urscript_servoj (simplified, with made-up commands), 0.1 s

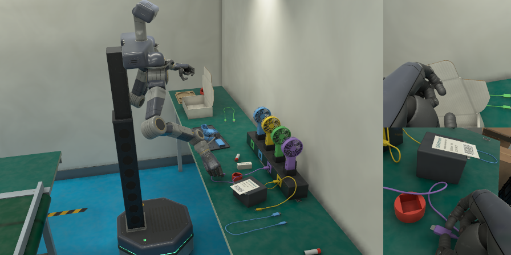R joints 100 53 -139 96 -13 -67 149, 351 -436 21, 41 -3 -91, 5 -100 6, 2, tips 19 33 107, 18 57 108, 6 45 62, -10 43 55, -22 42 51. L joints -27 -21 80 137 54 -74 -4, 351 349 305, 44 -16 -88, -86 -34 -37, 17, tips 17 -25 106, 17 -70 108, 6 -44 74, -10 -40 66, -22 -39 59. Torso joints 693. Base. Camera -78 -1961 1051, 16 89 -43, 98 -20 -4
right: servoj([1.7485, 0.9300, -2.4239, 1.6714, -0.2214, -1.1767, 2.5935])
right: rq_move(249)
right: set_thumb([0.019, 0.033, 0.107])
right: set_index([0.018, 0.057, 0.108])
right: set_middle([0.006, 0.045, 0.062])
right: set_ring([-0.010, 0.043, 0.055])
right: set_little([-0.022, 0.042, 0.051])
left: servoj([-0.4640, -0.3589, 1.4030, 2.3953, 0.9400, -1.3001, -0.0637])
left: rq_move(210)
left: set_thumb([0.017, -0.025, 0.106])
left: set_index([0.017, -0.070, 0.108])
left: set_middle([0.006, -0.044, 0.074])
left: set_ring([-0.010, -0.040, 0.066])
left: set_little([-0.022, -0.039, 0.059])
set_torso([0.693])
set_base([0.000, 0.000, 0.0000])

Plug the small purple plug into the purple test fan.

right: servoj([1.7446, 0.9061, -2.4315, 1.6286, -0.2405, -1.1571, 2.6084])
right: rq_move(255)
right: set_thumb([0.018, 0.037, 0.104])
right: set_index([0.019, 0.049, 0.104])
right: set_middle([0.006, 0.044, 0.063])
right: set_ring([-0.010, 0.044, 0.055])
right: set_little([-0.021, 0.041, 0.051])
left: servoj([-0.4636, -0.3588, 1.4020, 2.3953, 0.9397, -1.2998, -0.0639])
left: rq_move(209)
left: set_thumb([0.016, -0.024, 0.106])
left: set_ring([-0.010, -0.040, 0.065])
left: set_little([-0.021, -0.039, 0.059])
